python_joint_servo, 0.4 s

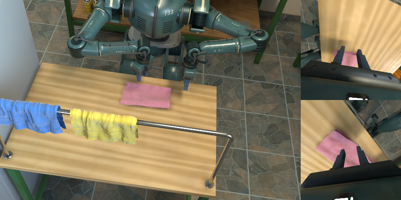R joints 82 23 -87 124 84 -93 43, 302 -32 881, 0 0 -100, -85 52 0, 35. L joints 103 57 -103 137 84 -81 -10, 343 190 908, 17 0 -99, 99 -1 17, 37. Torso joints 334. Base. Camera 1475 49 2210, -61 -1 -79, -11 99 7
right.servo_j([1.439, 0.397, -1.522, 2.169, 1.470, -1.632, 0.745])
right.gripper.move(0.035)
left.servo_j([1.804, 0.999, -1.803, 2.394, 1.461, -1.422, -0.180])
left.gripper.move(0.037)
torso.move(0.334)
base.move(0.000, 0.000, 0.000)

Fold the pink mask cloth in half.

right.servo_j([1.436, 0.275, -1.510, 2.028, 1.467, -1.645, 1.000])
right.gripper.move(0.039)
left.servo_j([1.825, 1.138, -1.796, 2.331, 1.403, -1.401, -0.371])
left.gripper.move(0.041)
